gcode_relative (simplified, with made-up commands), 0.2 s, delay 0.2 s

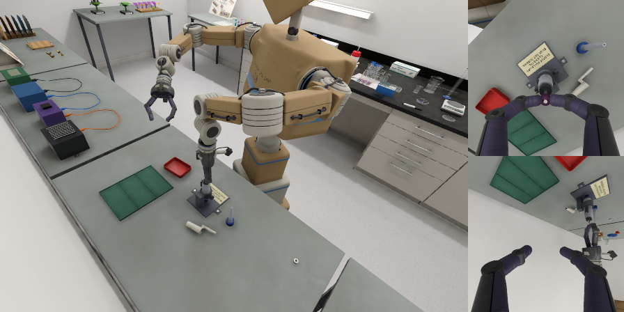R 503 -43 279, 26 83 -50, -95 30 0, 46, tips 0 -32 146, 0 31 146. L 381 199 154, 0 0 -100, 12 99 0, 9, tips 0 12 130, 0 -13 131. Base. Camera 540 752 808, -31 -66 -68, -93 35 9

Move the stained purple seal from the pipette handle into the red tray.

T1 G91 G1 X0.0 Y0.0 Z0.0 A0.0 B0.0 C0.0 S45.8
T2 G91 G1 X0.0 Y0.0 Z0.0 A0.0 B0.0 C0.0 S0.0
